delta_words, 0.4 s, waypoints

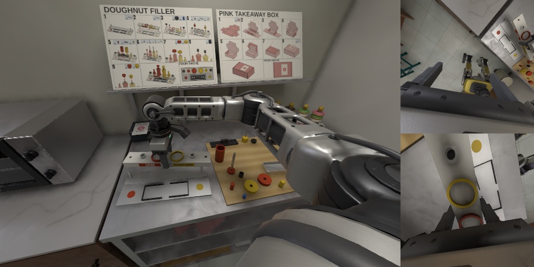R -123 376 354, 3 100 0, -2 0 -100, 56. L -335 17 21, 0 100 0, 79 0 61, 110. Base. Head -38 36. Camera 485, 0 59 81, 100 0 0

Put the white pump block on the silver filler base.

R left 17 down 21 near 6 ccw 8 close 10 L right 0 B500500500 E500500
